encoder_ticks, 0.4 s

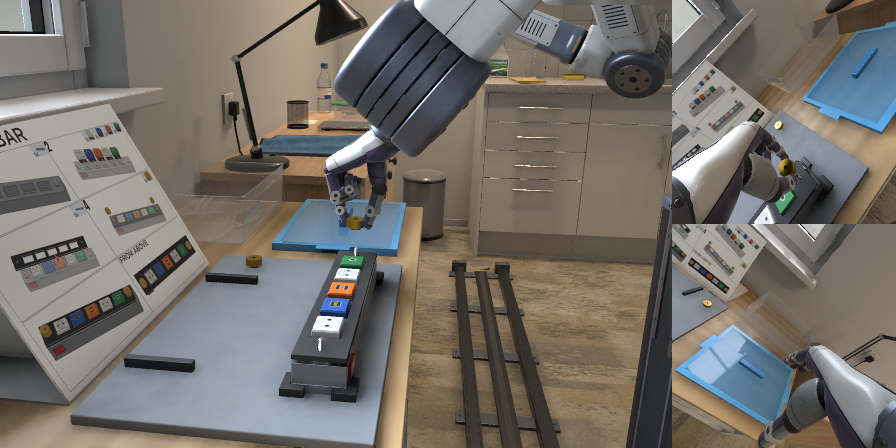R joints -35 23 39 135 46 -75 -8, 309 -410 236, 0 0 -100, 100 0 0, 96, tips 15 -12 123, 21 106 124, 4 106 125, -13 107 122, -28 104 102. L joints 41 16 -95 107 3 -78 78, 366 -68 112, 0 0 -100, -93 36 0, 10, tips 15 -29 124, 15 -64 125, 7 -44 63, -10 -42 56, -22 -41 51. Torso joints 848. Base. Camera 275 823 368, 13 -95 -28, -99 -14 0
1651,2309,2495,3588,2573,1195,1958,96,15,-12,123,21,106,124,4,106,125,-13,107,122,-28,104,102,2511,2235,965,3269,2080,1159,2934,10,15,-29,124,15,-64,125,7,-44,63,-10,-42,56,-22,-41,51,848,0,0,2048

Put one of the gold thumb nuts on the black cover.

1651,2309,2494,3588,2572,1195,1958,96,15,-12,123,21,106,124,4,106,125,-13,107,122,-28,104,102,2507,2257,961,3284,2073,1168,2937,0,16,-41,120,17,-52,122,7,-45,63,-11,-42,56,-21,-41,51,848,0,0,2048
